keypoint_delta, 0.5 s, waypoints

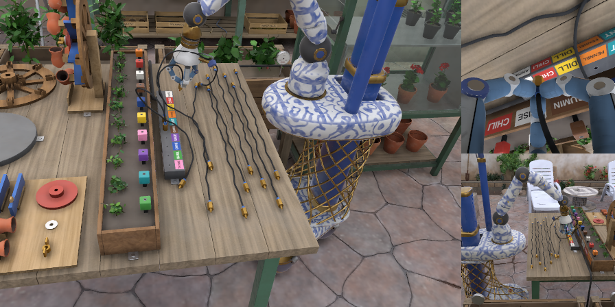R -111 701 1231, -16 99 1, -71 -11 -69, 6, tips 0 -12 133, 10 5 131, -9 5 131. Base. Camera 805, 6 63 77, 100 -9 0

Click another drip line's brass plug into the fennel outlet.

R472521423480497467482492487t500508495i490495494m510495493 B500500500
